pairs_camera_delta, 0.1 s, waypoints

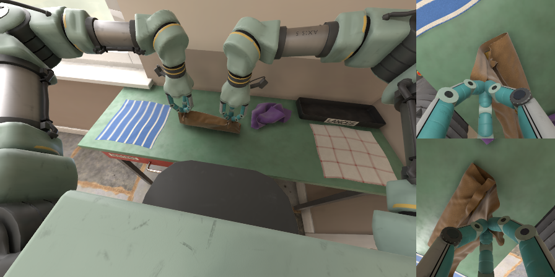R 83 -82 503, 1 49 87, -16 86 -49, 0, tips 0 -5 148, 9 6 147, -5 4 147. L -90 -114 523, 1 50 87, 16 -86 49, 0, tips 0 5 147, 6 -5 146, -4 -3 145. Base. Head 10 56. Camera 1243, 0 -56 -83

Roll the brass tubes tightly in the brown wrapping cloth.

R: position x=+0 y=-3 z=-1 rotation rx=+0.1 ry=+0.0 rz=+0.0 grip=+47 thumb thumb_x=+0 thumb_y=+33 thumb_z=-26 index index_x=-37 index_y=-23 index_z=-35 middle middle_x=+35 middle_y=-21 middle_z=-37 | L: position x=+0 y=-4 z=-2 grip=+45 thumb thumb_x=+0 thumb_y=-32 thumb_z=-24 index index_x=-34 index_y=+21 index_z=-33 middle middle_x=+32 middle_y=+19 middle_z=-32 | base forward=+1 left=+0 turn_left=+0.0 | head pan=-0.3 tilt=-0.1
